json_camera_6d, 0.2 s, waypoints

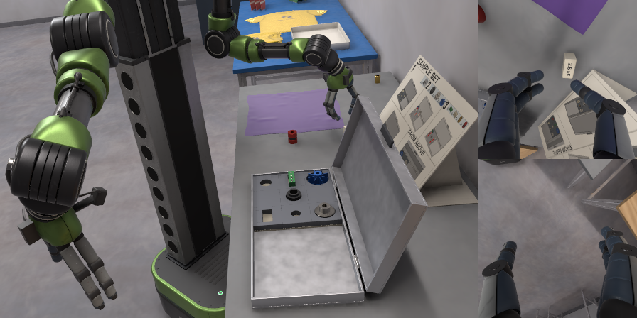R -257 184 698, 12 84 53, 74 28 -61, 126, tips 0 -75 146, 12 74 147, -12 74 147. L 349 -154 1453, 18 92 36, 93 -28 25, 41, tips 0 29 145, 12 -29 147, -12 -29 147. Base. Camera 778, -12 -84 -53
{"right": {"position": [-0.257, 0.184, 0.698], "rotation": [0.663, -0.466, 0.586, 0.739, 0.280, -0.613], "gripper": 0.126, "thumb": [0.000, -0.075, 0.146], "index": [0.012, 0.074, 0.147], "middle": [-0.012, 0.074, 0.147]}, "left": {"position": [0.349, -0.154, 1.453], "rotation": [-0.333, -0.284, 0.899, 0.926, -0.278, 0.255], "gripper": 0.041, "thumb": [0.000, 0.029, 0.145], "index": [0.012, -0.029, 0.147], "middle": [-0.012, -0.029, 0.147]}, "base": [0.000, 0.000, 0.000]}

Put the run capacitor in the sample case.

{"right": {"position": [-0.257, 0.184, 0.698], "rotation": [0.663, -0.467, 0.585, 0.739, 0.281, -0.612], "gripper": 0.126, "thumb": [0.000, -0.075, 0.146], "index": [0.012, 0.074, 0.147], "middle": [-0.012, 0.074, 0.147]}, "left": {"position": [0.369, -0.149, 1.475], "rotation": [-0.359, -0.262, 0.896, 0.911, -0.305, 0.276], "gripper": 0.042, "thumb": [0.000, 0.030, 0.145], "index": [0.012, -0.028, 0.147], "middle": [-0.012, -0.028, 0.147]}, "base": [0.000, 0.000, 0.000]}
